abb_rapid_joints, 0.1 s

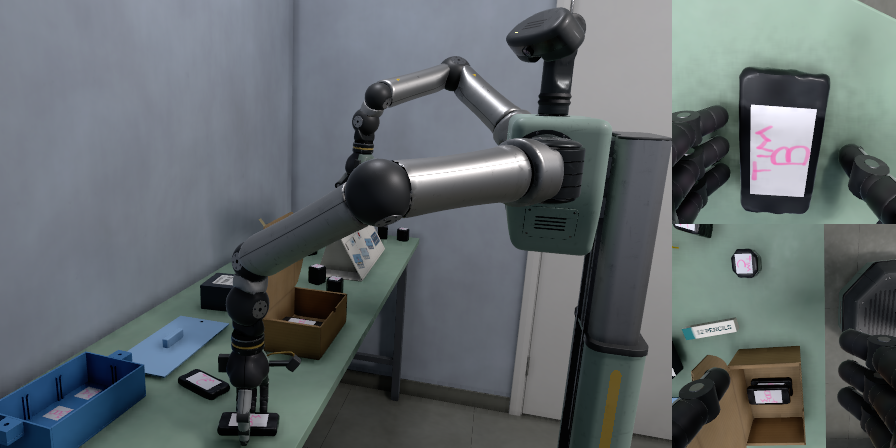R joints 135 37 -130 108 -67 26 -23, 529 -234 317, 6 1 -100, -100 2 -6, 76, tips 0 -48 145, 23 46 147, 0 46 147, -23 46 147. L joints 90 47 -125 73 -56 9 45, 567 423 19, 0 0 -100, -29 96 0, 77, tips 0 48 145, 23 -46 147, 0 -46 147, -23 -46 147. Torso joints 786. Base. Camera 177 1245 616, 26 -94 -23, -96 -28 3
T_ROB_R: MoveAbsJ [134.6,36.9,-130.4,108.4,-67.1,26.1,-23.5], vmax, fine, tool0;
T_ROB_R: g_MoveTo 76.3;
T_ROB_R: Set_thumb [0.0,-47.9,145.2];
T_ROB_R: Set_index [23.0,46.0,146.6];
T_ROB_R: Set_middle [0.0,46.1,146.6];
T_ROB_R: Set_ring [-23.0,46.1,146.6];
T_ROB_L: MoveAbsJ [89.5,47.5,-124.5,73.1,-55.8,9.1,45.4], vmax, fine, tool0;
T_ROB_L: g_MoveTo 76.7;
T_ROB_L: Set_thumb [0.0,47.9,145.1];
T_ROB_L: Set_index [23.0,-46.4,146.9];
T_ROB_L: Set_middle [0.0,-46.4,146.9];
T_ROB_L: Set_ring [-23.0,-46.4,146.9];
Set_torso [785.6];
Set_base [0.0,0.0,0.0];

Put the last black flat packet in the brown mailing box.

T_ROB_R: g_MoveTo 77.0;
T_ROB_R: Set_thumb [0.0,-48.8,145.1];
T_ROB_R: Set_index [23.0,45.9,146.5];
T_ROB_R: Set_middle [0.0,46.9,146.5];
T_ROB_R: Set_ring [-23.0,46.9,146.5];
T_ROB_L: MoveAbsJ [89.5,47.5,-124.5,73.1,-55.7,9.0,45.5], vmax, fine, tool0;
T_ROB_L: g_MoveTo 75.9;
T_ROB_L: Set_thumb [0.0,46.6,145.1];
T_ROB_L: Set_index [23.0,-45.1,146.9];
T_ROB_L: Set_middle [0.0,-45.1,146.9];
T_ROB_L: Set_ring [-23.0,-45.1,146.9];
Set_base [0.1,-0.2,0.0];
